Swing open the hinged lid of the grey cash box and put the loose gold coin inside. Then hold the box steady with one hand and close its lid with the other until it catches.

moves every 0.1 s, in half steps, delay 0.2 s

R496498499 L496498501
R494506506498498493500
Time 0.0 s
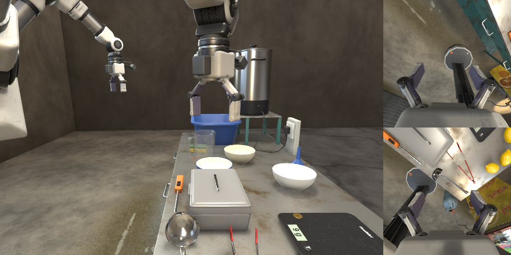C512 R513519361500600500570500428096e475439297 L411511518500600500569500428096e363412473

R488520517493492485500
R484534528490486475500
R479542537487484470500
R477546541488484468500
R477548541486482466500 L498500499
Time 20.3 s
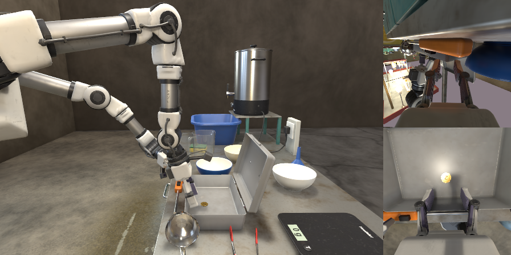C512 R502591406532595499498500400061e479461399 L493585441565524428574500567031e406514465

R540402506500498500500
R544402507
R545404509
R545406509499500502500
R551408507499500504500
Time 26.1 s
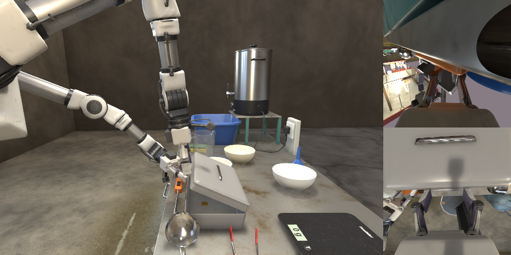C512 R497567407515599500498500400070e475438388 L496589439566524429574500568019e403523461

R482550498 L494496492500502500497
R484540497 L494496492500502500496
R486532497 L494496492500502500508
R488524498
R490518499
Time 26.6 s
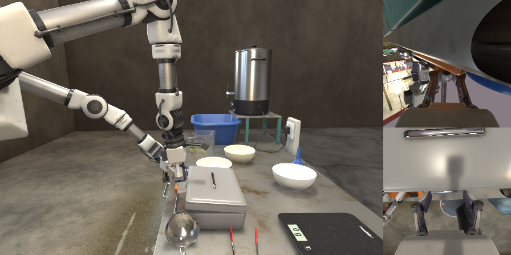C512 R493581407515599500498500400070e477449396 L496589439565524428574500567019e403523461

R490514499
hold
hold
hold
R492512499501498504516 L487482502501502498512
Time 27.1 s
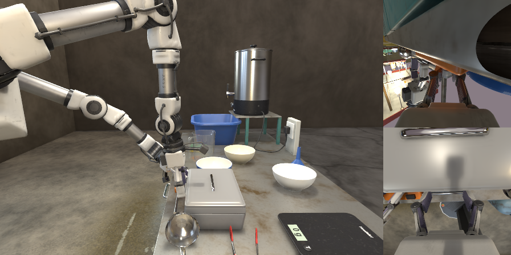C512 R493584407516599500497500400070e477452397 L496589439565525428574500567019e403524461

R490508499 L476466515
R488484498 L463450534
R480454497500500500500 L451446544
R475426498 L450448546
R477412498 L455456539
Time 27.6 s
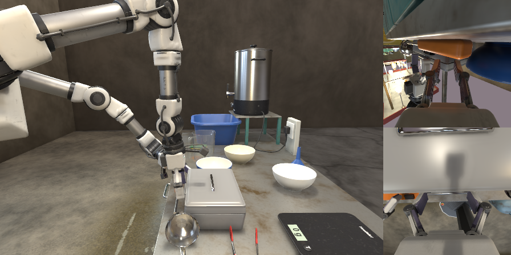C512 R492584407514599500498500400086e477452397 L493584442565524428574500567031e406512465

R482414498 L473474524
R486428497
R491458497
R493484495 L496498499
hold
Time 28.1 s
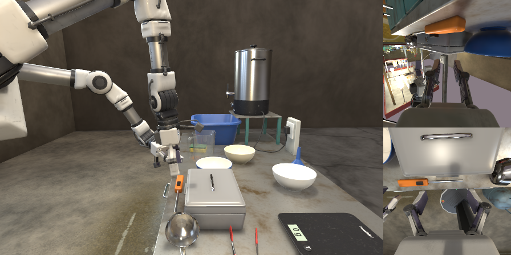C512 R488564407514599500498500400086e469434393 L485576450565524428574499567031e407499471

hold
hold
hold
hold
R494502494
L498498499
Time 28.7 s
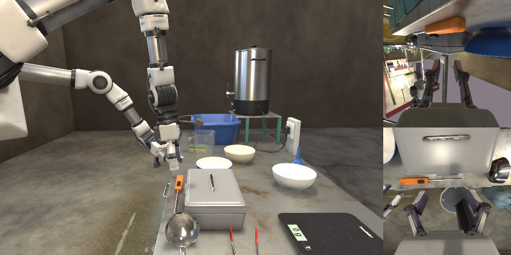C512 R488562407514599499498500400086e468432392 L485576450565524428575500567031e407499471

R493502495
hold
hold
hold
hold
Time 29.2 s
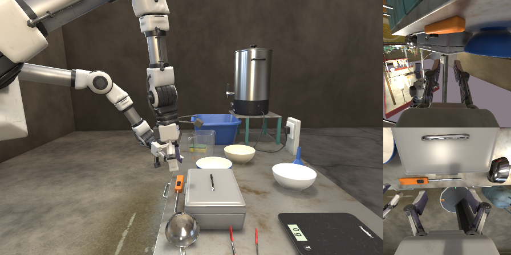C512 R488563406514599499498500400086e468432392 L485576450565524428575500567031e407499471

hold
hold
hold
hold
hold
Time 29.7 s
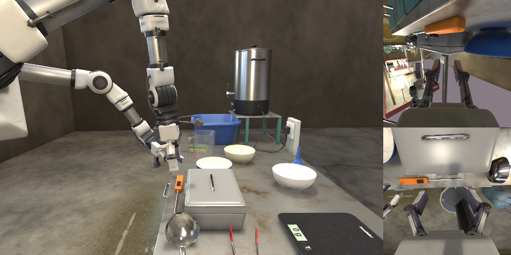C512 R488563406514599499498500400086e468432392 L485576450565524428575500567031e407499471

hold
hold
hold
hold
hold
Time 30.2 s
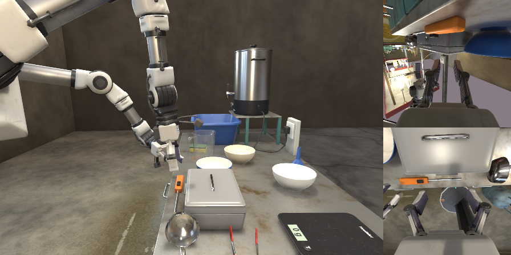C512 R488563406514599499498500400086e468432392 L485576450565524428575500567031e407499471

done
